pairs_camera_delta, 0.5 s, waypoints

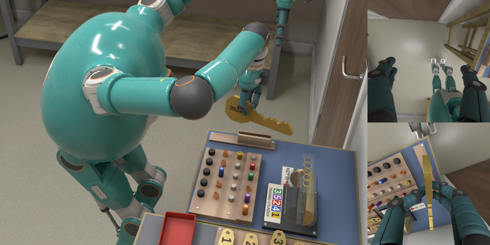R 182 -39 1365, 0 76 65, 51 -55 66, 3, tips 0 -11 145, 12 9 146, -12 9 146. L 312 -299 1542, 0 76 65, -22 63 -74, 126, tips 0 75 145, 12 -74 147, -12 -74 147. Base. Camera 974, 0 -76 -65

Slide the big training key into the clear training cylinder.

R: position x=+82 y=+14 z=-18 rotation rx=-0.4 ry=+26.2 rz=+20.8 grip=-3 thumb thumb_x=+0 thumb_y=+28 thumb_z=-18 index index_x=+0 index_y=-25 index_z=-14 middle middle_x=+0 middle_y=-24 middle_z=-13 | L: position x=+0 y=+0 z=+0
